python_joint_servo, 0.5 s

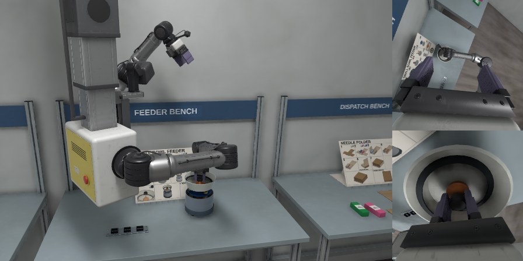R joints 89 16 -103 90 89 -77 -154, 524 -15 190, 0 0 -100, 74 -67 0, 30. L joints 135 18 -71 70 105 -100 51, 470 45 803, 50 -32 -80, -27 -94 20, 94. Torso joints 446. Base. Camera -470 -1156 922, 62 73 -29, 77 -64 2
right.servo_j([1.548, 0.288, -1.796, 1.574, 1.551, -1.338, -2.684])
right.gripper.move(0.030)
left.servo_j([2.355, 0.312, -1.246, 1.213, 1.832, -1.743, 0.889])
left.gripper.move(0.094)
torso.move(0.446)
base.move(0.000, 0.000, 0.000)

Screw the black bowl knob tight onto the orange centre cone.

right.servo_j([1.538, 0.289, -1.787, 1.573, 1.542, -1.343, -1.598])
right.gripper.move(0.000)
left.servo_j([2.352, 0.315, -1.246, 1.221, 1.832, -1.740, 0.892])
torso.move(0.448)
